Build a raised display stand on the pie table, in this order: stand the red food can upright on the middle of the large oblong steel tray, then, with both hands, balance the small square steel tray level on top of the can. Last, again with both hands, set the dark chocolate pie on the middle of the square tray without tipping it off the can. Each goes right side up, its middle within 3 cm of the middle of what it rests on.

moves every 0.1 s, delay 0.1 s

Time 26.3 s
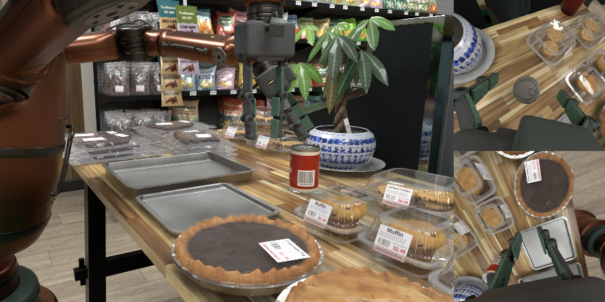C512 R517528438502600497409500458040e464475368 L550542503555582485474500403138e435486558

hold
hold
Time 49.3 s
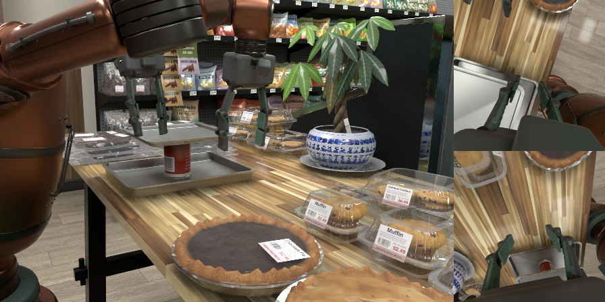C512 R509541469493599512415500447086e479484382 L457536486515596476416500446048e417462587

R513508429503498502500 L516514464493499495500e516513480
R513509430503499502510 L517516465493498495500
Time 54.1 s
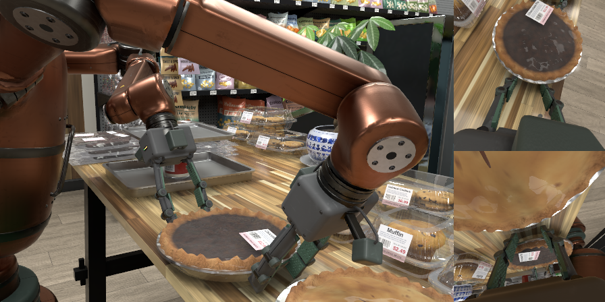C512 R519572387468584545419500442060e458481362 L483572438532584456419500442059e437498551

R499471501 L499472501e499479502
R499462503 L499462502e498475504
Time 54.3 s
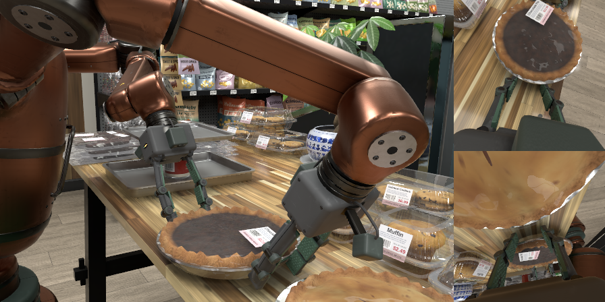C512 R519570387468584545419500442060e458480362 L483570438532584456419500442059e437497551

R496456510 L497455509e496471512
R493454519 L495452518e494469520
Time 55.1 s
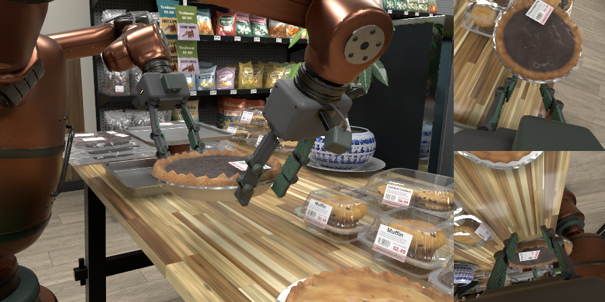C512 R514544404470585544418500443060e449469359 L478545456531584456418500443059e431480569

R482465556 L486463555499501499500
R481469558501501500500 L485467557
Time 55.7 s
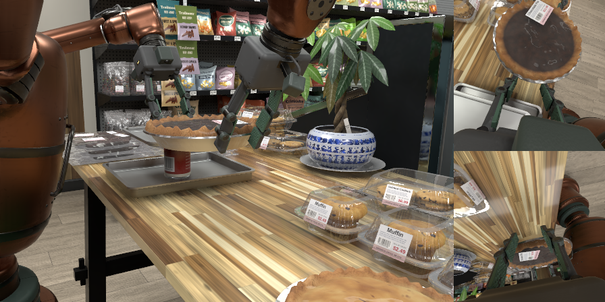C512 R505531431471585544416500445060e447467359 L470532484530584455417500445059e416472594

R478496569 L482495568499502500500e448501551
R478498570502501501500 L482498569
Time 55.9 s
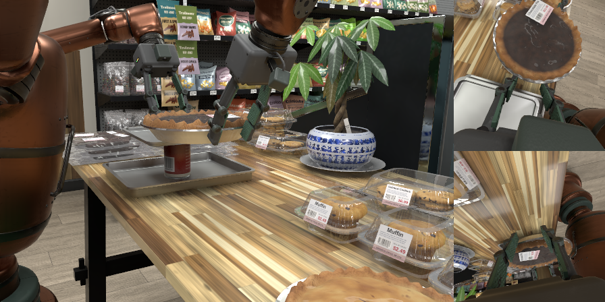C512 R502530442471585545416500446060e448468359 L467531495529584455416500446059e408472603

R478499570502501500500 L482498568
R478499570501501500500 L482499569500501499500
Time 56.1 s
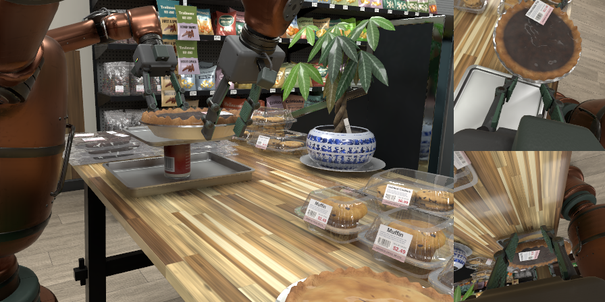C512 R498530452471584545415499447060e452470361 L465531506529584454415500447059e400472611

R478500570501502500500 L482499569500501499500
R478500570 L482499569500502500500
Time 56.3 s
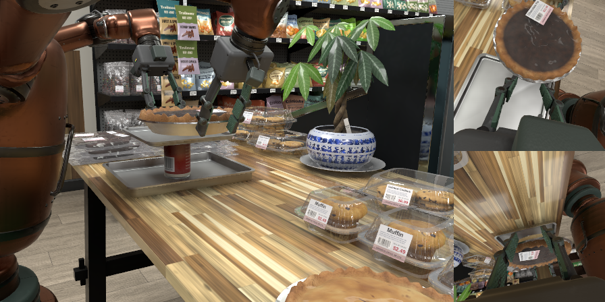C512 R495530463472585545415500448060e456472363 L461531517529584454415500447059e390474617

R478499570 L482499569e439505528
R478499570502501500500 L482499569e440504523
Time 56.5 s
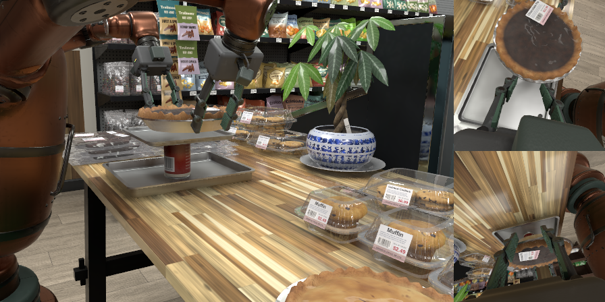C512 R491530474472585545414499449060e462475366 L459531528528584454414500448059e381475623

R479499569502502500500e541518537 L483499567499501499500e442502517
R480501566e538516538 L484500564499501499500
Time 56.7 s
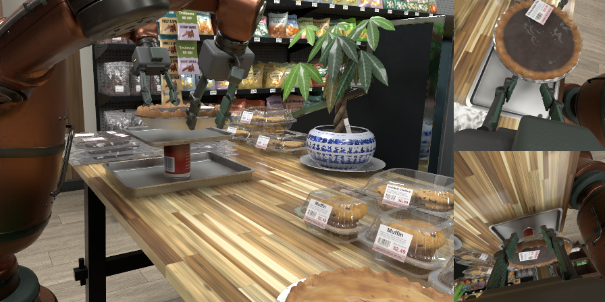C512 R488531485473585546414500449060e468478371 L456531539527584454414500449059e371476627

R482505557 L486505555
R485511546502501501500 L488511543500501500500
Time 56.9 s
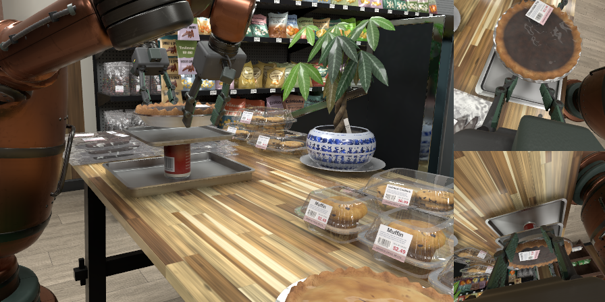C512 R485531495473585546413500450060e475481377 L453531550527584453413500450059e362477629

R490517531 L492516528
R494518518 L496517515500500500500
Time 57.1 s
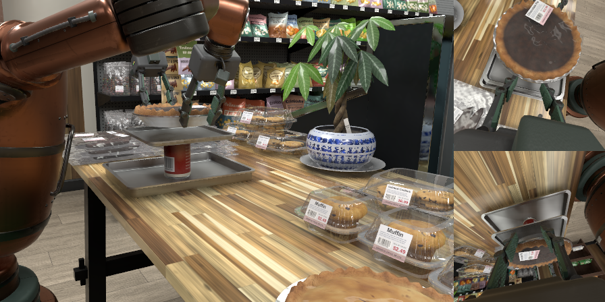C512 R482533502473585546413500451060e479483383 L451534557527584453413500451059e355477631

R498513509 L498512505
hold
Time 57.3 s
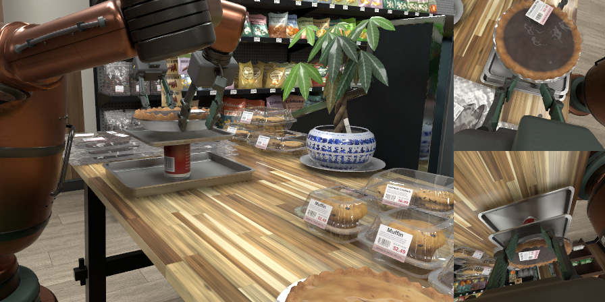C512 R482536504473584547413499451060e481485385 L450537559526584453413500451059e353479631

hold
hold
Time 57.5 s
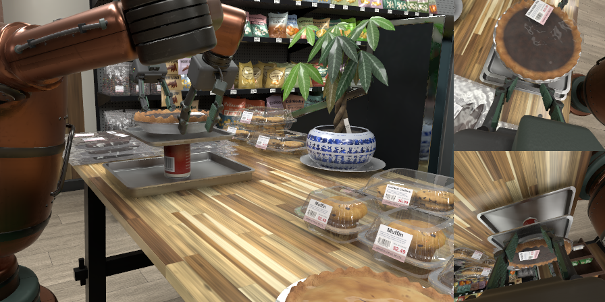C512 R481537504473584547413499451060e482486385 L450538560527584453413500451059e353479631

hold
R500502502 L501501499
R500505503 L501504499
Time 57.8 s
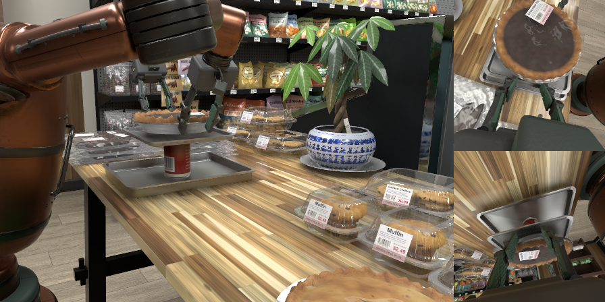C512 R481537504473584547413500451060e482486386 L450538560527584453413500450059e352479631

R500508503 L501507500
R501509503 L502508500
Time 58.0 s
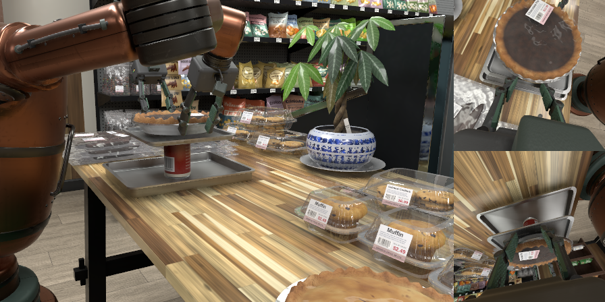C512 R481538505473584547413500451060e482486386 L450539560527584453413500450059e353480631

R501509503 L501507500
R501508502 L501506500
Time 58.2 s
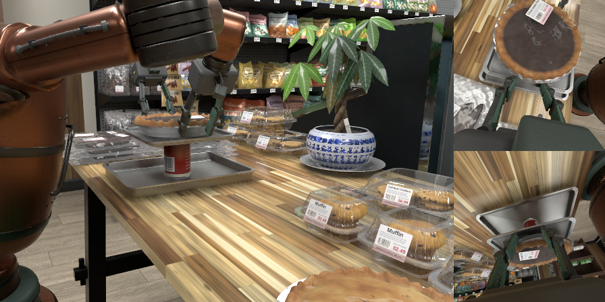C512 R482540505473584547413499451060e482487386 L450541560526584453413500451059e353480632

L501504499
R500503502
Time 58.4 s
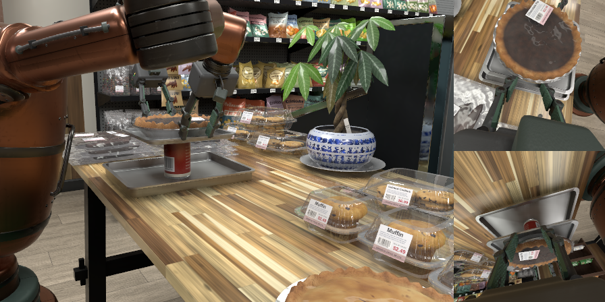C512 R482541505473584547413500451060e482488386 L450541560527584453413500451059e353481632

hold
hold
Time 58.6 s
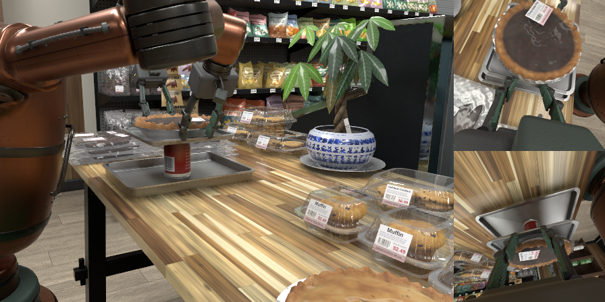C512 R482541505473584547413500451060e482488386 L451542560527584453413500451059e353481632

R503499497 L498499504
R505497492 L495497509
R510491484 L490491517
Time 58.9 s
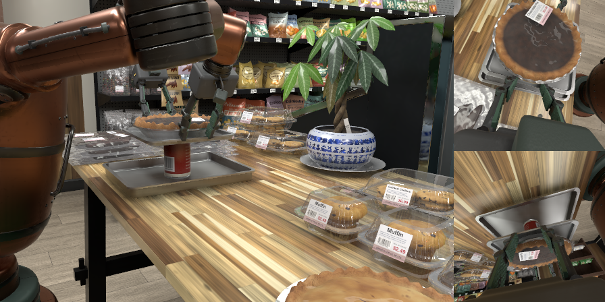C512 R482541505473584547413500451060e482488386 L450542560527584453413500451059e353481632

R513483476500500500516 L486482524500500500517
R517473468 L482473531
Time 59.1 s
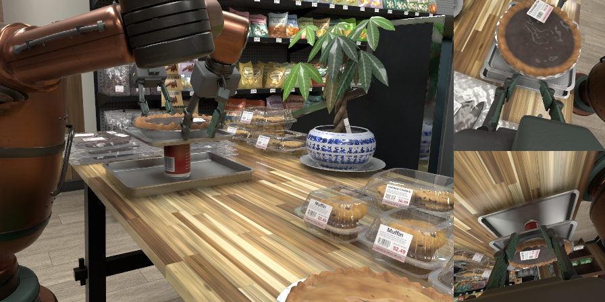C512 R484540503473584548413500451060e481488384 L449540563527584453413500450059e351481632

R520467464500500500531 L480466536500500500531
R521462461 L478462538
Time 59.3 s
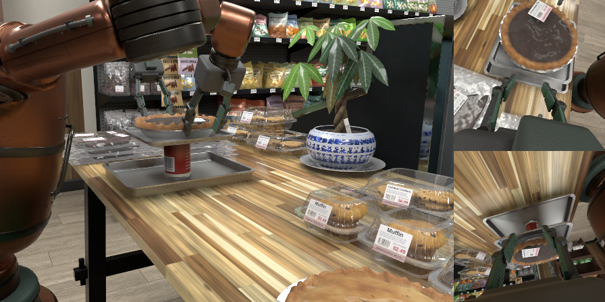C512 R486536498473584548413500451071e479485381 L446536568527584453413500450072e346480632

R520462462500500500533 L479462537500500500532
R517467468 L482468531
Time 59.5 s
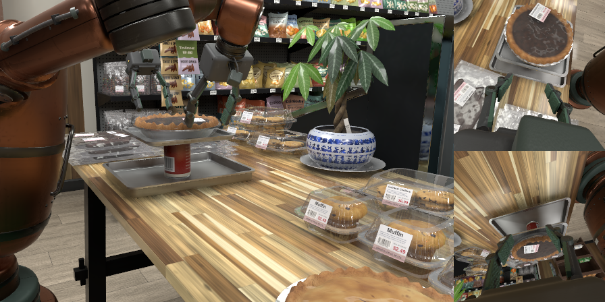C512 R490530491473584548413500451088e475483378 L442530574528584453413500450089e340477631

R513475475 L486475524
R508485485 L491484515
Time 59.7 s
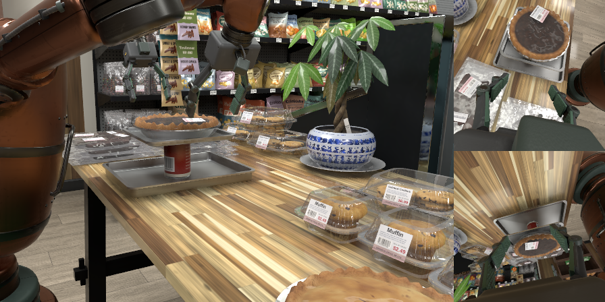C512 R493524486473583548413500451106e472480375 L440525579528584453413500450107e335476631

hold
hold
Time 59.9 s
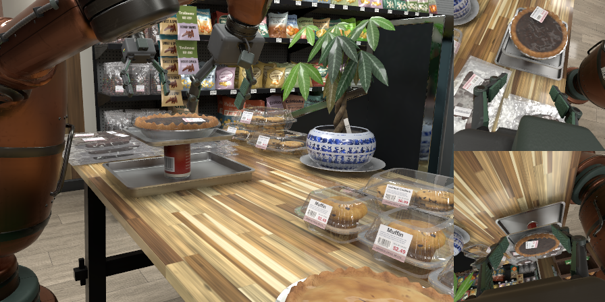C512 R494522484473584548413500451108e471479373 L438522582528584453413500450108e333475630

hold
hold
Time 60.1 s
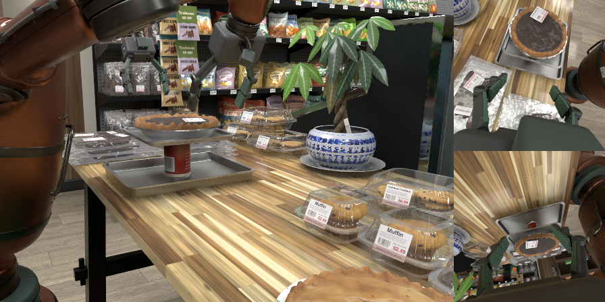C512 R494522483473584548413500451108e471479373 L438522582527584453413500450108e332475630

hold
hold
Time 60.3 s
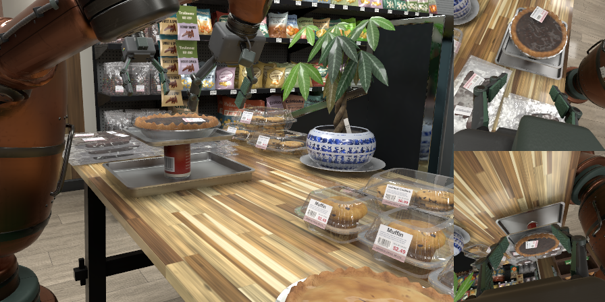C512 R494522483473584548413500451108e471479373 L438522582527584453413500450108e332475630

hold
hold
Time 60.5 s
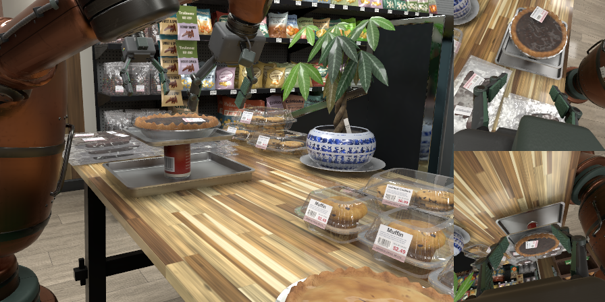C512 R494522483473584548413500451108e471479373 L438522582527584453413500450108e332475630

hold
hold
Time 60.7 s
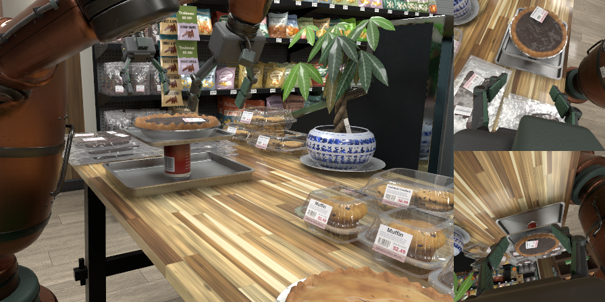C512 R494522483473584548413500451108e471479373 L438522582527584453413500450108e332475630

done
